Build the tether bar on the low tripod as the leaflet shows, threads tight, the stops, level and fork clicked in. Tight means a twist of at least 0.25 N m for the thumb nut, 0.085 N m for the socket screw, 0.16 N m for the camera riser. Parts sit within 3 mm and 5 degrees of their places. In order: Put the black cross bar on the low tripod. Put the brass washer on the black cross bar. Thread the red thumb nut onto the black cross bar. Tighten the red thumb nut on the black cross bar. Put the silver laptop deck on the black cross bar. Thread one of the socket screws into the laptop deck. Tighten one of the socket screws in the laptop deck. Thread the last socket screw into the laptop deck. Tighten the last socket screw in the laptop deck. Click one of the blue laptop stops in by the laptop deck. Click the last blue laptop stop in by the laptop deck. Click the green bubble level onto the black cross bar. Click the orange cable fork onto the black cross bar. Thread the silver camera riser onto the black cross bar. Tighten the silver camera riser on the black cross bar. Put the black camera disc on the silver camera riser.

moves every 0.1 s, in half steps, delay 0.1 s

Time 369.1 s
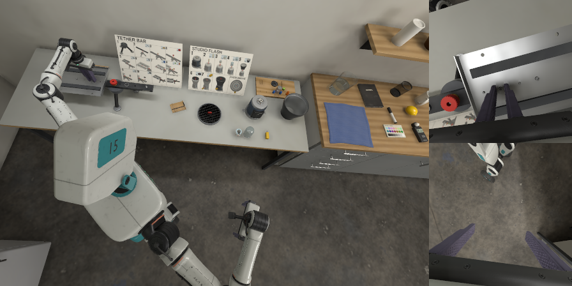C568 R559747245500600500535500594128e533702178 L337774449499600500400499497019e339703374

L500500500500392500500
L501498499501392501500
L500498500501392501500
L500500500501392499500
L500502500501394499500
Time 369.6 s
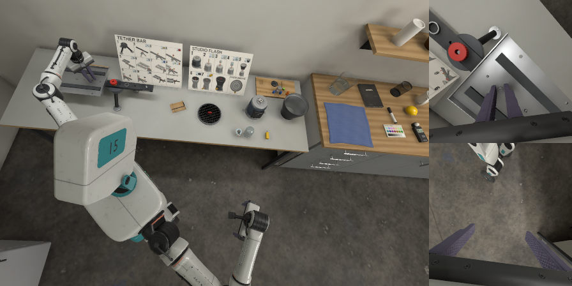C568 R559747245500600500535500594128e533702178 L337774449499600500452500412019e338703374

L500500500501394499500
L500498500500392500500
L500498500500392500500
L500500500500392500500
L500500500501392501500
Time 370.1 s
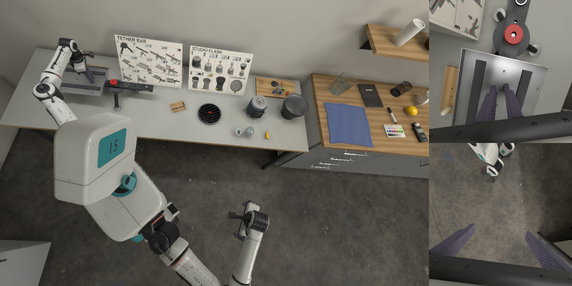C568 R559747245500600500535500594128e533702178 L337773449499600500550500413019e339703374

L500500500501394501500
L500500500501400499500
L500500500501438499500
L499500501500480500500
hold
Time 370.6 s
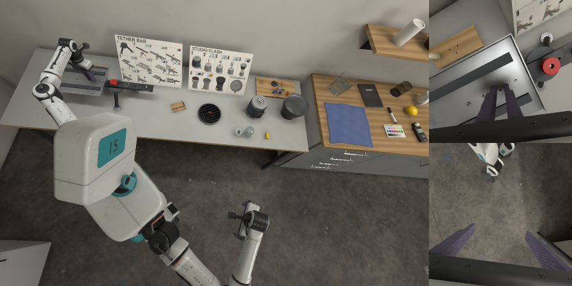C568 R559747245500600500535500594128e533702178 L337773449499600500594500465019e339703374

L500500500500500500481
hold
hold
hold
hold
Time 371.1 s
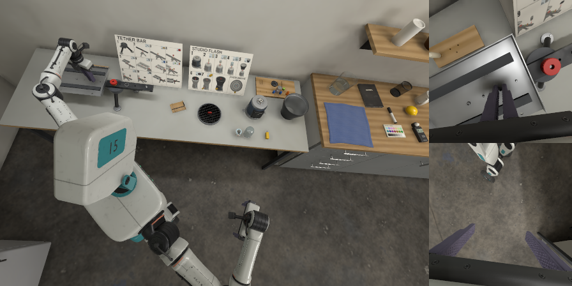C568 R559747245500600500535500594128e533702178 L337773449500600500594500465009e339702374

hold
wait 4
L499500499e497500500
Re500498500 Le497506497
hold
hold
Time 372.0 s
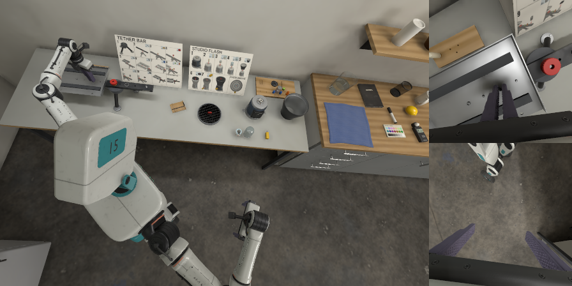C568 R559747245500600500535500594128e533702178 L337773449500600500594500465009e338703373

hold
L499500499500546500500
L499500499499592501500
L499500499499606501500
L499500499499606501500
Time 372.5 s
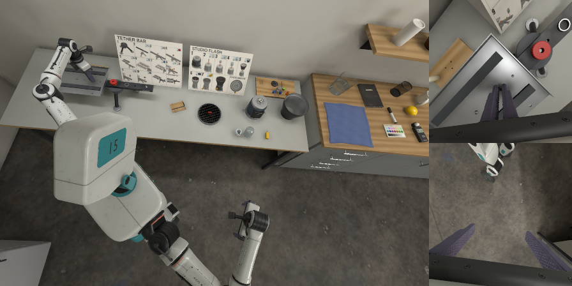C568 R559747245500600500535500594128e533702178 L337773449499600500561500421009e338703373

L499500499500606500500
L499502499500608500500
L499502499499608501500
L499502499499608501500
L499502499499608501500
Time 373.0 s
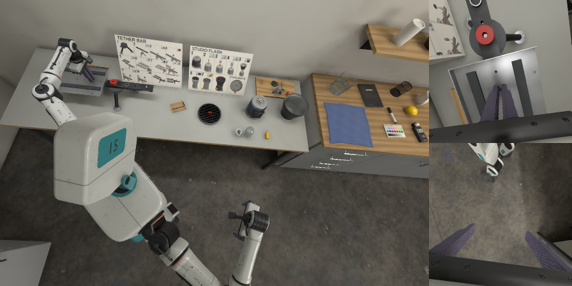C568 R559747245500600500535500594128e533702178 L337773449500600501474500403009e338703373

L499502499499606501500
L499502499499606501500
L499502499499608501500
L500502500499608501500
L500502500499608501500
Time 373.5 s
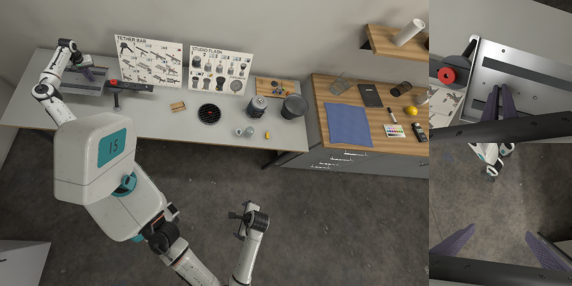C568 R559747245500600500535500594128e533702178 L337773449500600501402500482009e338703373

L500502500499608501500
L500502500499608501500
L500502500499608501500
L500502500499606501500
L500502500500606500500
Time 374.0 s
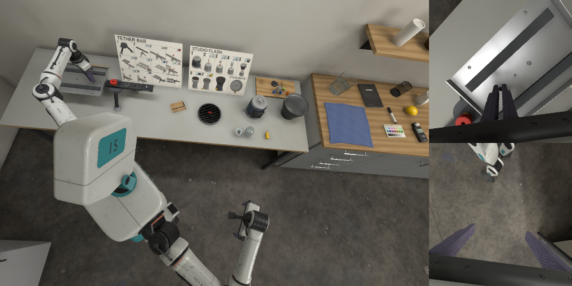C568 R559747245500600500535500594128e533702178 L337773449499600500427499568009e338703373

L500502500500608500500
L500502500500608500500
L500502500499608501500
L500502500499608501500
L500502500500608500500
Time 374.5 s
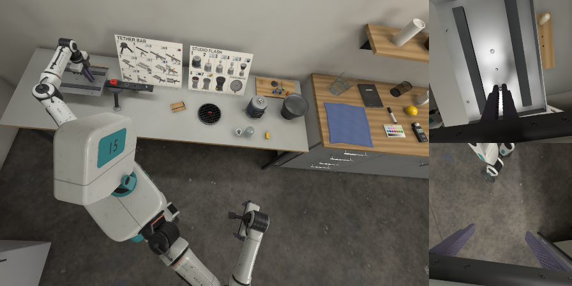C568 R559747245500600500535500594128e533702178 L337773449499600500521500598009e338703373

L500502500499608499500
L500502500497606500500
L499502499499606501500
L499502499500600500510
L499502499500562500500
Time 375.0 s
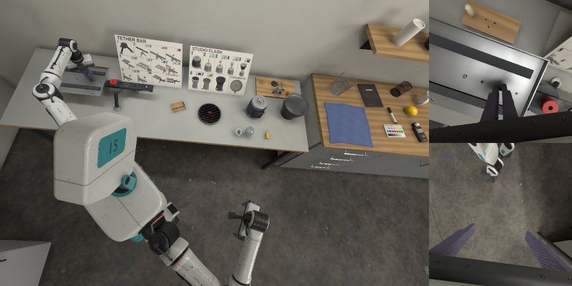C568 R559747245500600500535500594128e533702178 L337773449499600500597501525008e338702373

L499502499500522500500
hold
hold
hold
L501500501500492500500
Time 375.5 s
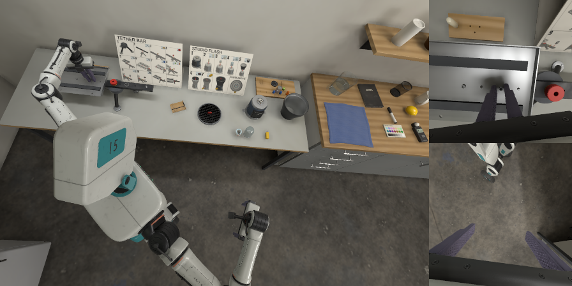C568 R559747245500600500535500594128e533702178 L337774448499600500599501516018e338702373

L501500501500454500500
L500500500500412500500
L500500500500396500500
L500498500500394500500
L500500500500392500500e499502501
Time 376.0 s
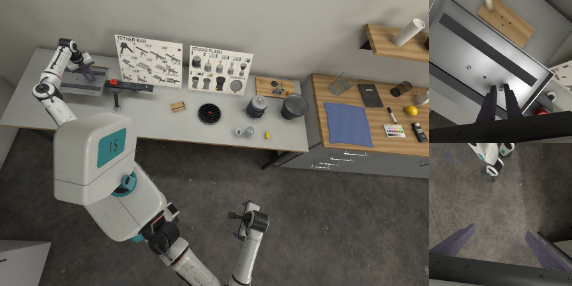C568 R559747245500600500535500594128e533702178 L337774449499600500569500572018e338702373

L500500500500392500500
L500500500500392500500
L500500500501392501500
L500500500501392501500
L499500499501392499500
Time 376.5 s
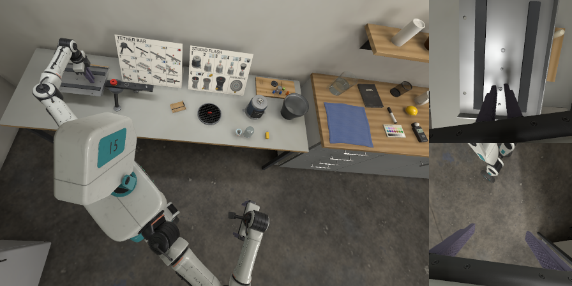C568 R559747245500600500535500594128e533702178 L337774449499600500463499593018e338703374

L500500500501394499500
L500500500500394500500
L501500499500392500500
L500500500500392500500e499502501
L500500500500392500500
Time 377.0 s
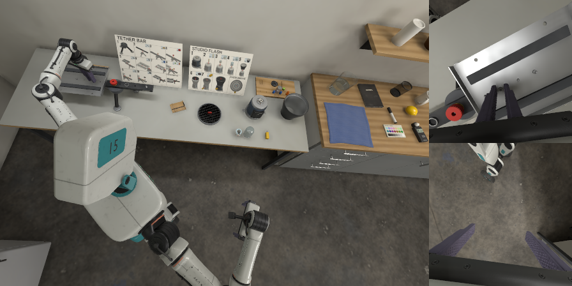C568 R559747245500600500535500594128e533702178 L337774448499600500404499527018e338702373

L501500501500392500500
L500500500501394499500
L500500500501394499500
L499500499500392500500
L501500499500392500500
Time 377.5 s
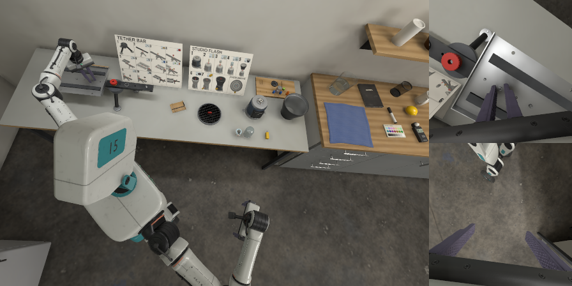C568 R559747245500600500535500594128e533702178 L337774449500600500427500431018e338702373

L500500500500392500500
L500500500500392500500e499502501
L500500500500394500500
L500500500503394500500
L500500500501392501500
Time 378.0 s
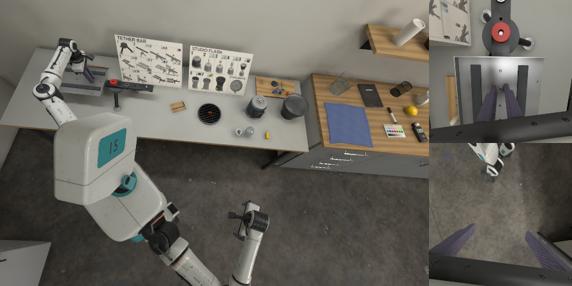C568 R559747245500600500535500594128e533703178 L337774449499600500531500405018e338702373

L500500500500392500500
L501502501501392499500
L500500500501400499500
L499498499500438500500
hold
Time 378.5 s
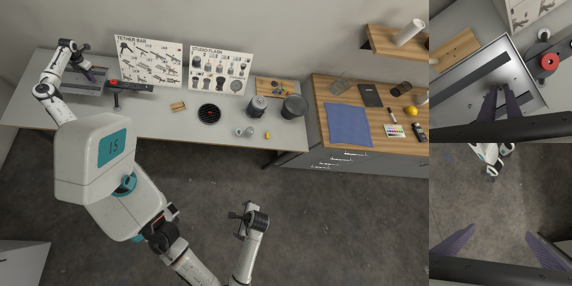C568 R559747245500600500535500594128e533703178 L337774448500600500592500461018e338702373

hold
L500500500500500500482
hold
hold
hold
hold
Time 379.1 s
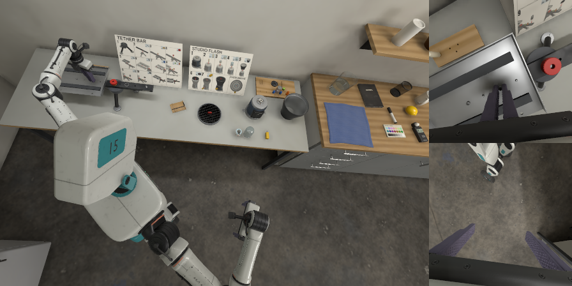C568 R559747245500600500535500594128e533703178 L337774448500600500594500465009e338702373

hold
hold
hold
L500502500500546500500
L500502500500592500500
L500502500500606500500
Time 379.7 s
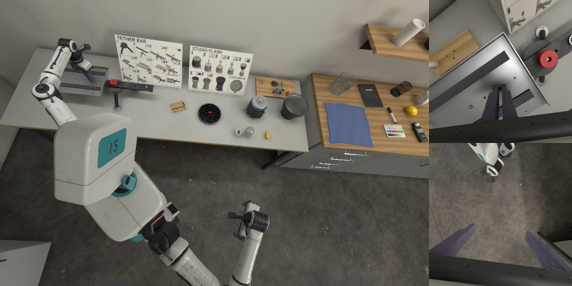C568 R559747245500600500535500594128e533703178 L337774448500600500576501435008e338702373

L500502500500608500500
L500502500499608501500
L500502500499608501500
L501502499499608501500
L501502499497608500500
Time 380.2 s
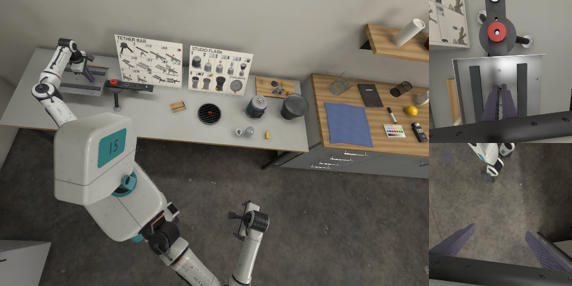C568 R559747245500600500535500594128e533703178 L337774449499600501484501401008e338702373

L501502499497606500500
L501502499497606500500
L501502499500608500500
L500502497500608500500
L500502497497608500500
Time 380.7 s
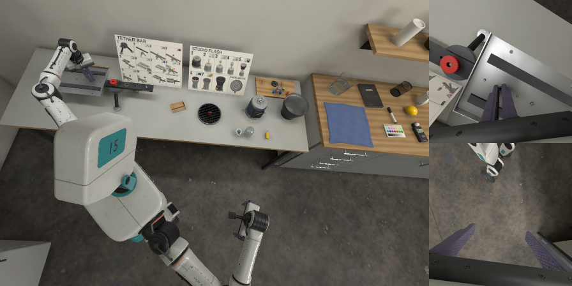C568 R559747245500600500535500594128e533703178 L337774449500600501407500463008e338702373

L500502497496608501500
L500502497499608501500
L500502497499606501500
L499502499499606501500
L499502499499608501500
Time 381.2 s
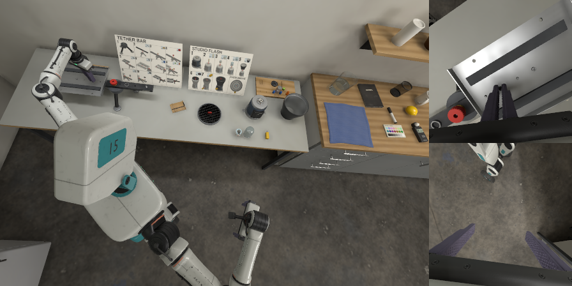C568 R559747245500600500535500594128e533703178 L337774449499600501414499551008e338702373

L497502497499608501500
L497502497499608501500
L499502499499606501500
L499502499499606501500
L497502500499608501500
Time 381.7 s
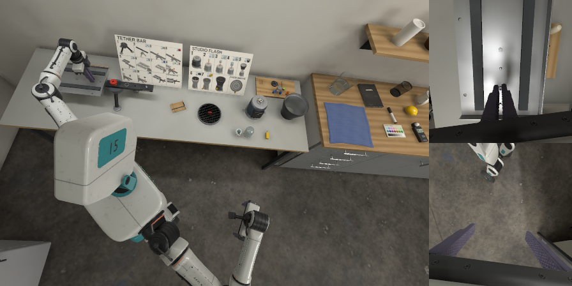C568 R559747245500600500535500594128e533703178 L337774449500600500500500600008e338702373

L497502500499608501500
L497502500499608501500
L497502500500608500500
L497502500500606500500
L499502501500598500511
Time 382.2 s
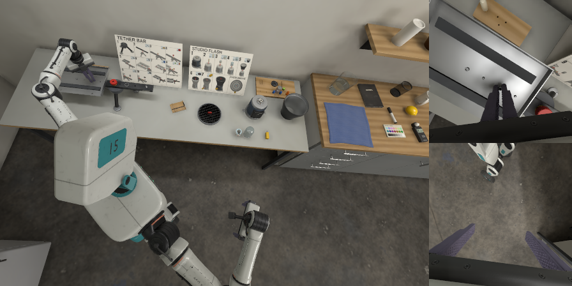C568 R559747245500600500535500594128e533703178 L337774448500600500590500543008e338702373

L499502501499562501500
L499502501499522501500
hold
L500500500501492499500
L500500500501454499500
